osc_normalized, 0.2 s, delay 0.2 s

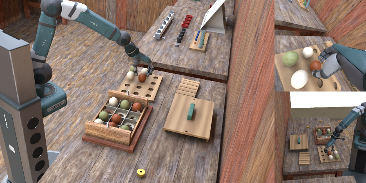R 462 -327 65, 0 0 -100, 76 -66 0, 44, tips 15 17 124, 21 76 125, 4 76 126. Base. Camera -700 -1158 858, 68 50 -54, 62 -78 6

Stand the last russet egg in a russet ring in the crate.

[-0.002, 0.000, -0.008, 0.000, 0.000, 0.000, 0.08, 0.000, 0.000, 0.000, 0.000, 0.000, 0.000, 0.000, 0.000, 0.000, 0.000, 0.000, 0.000]
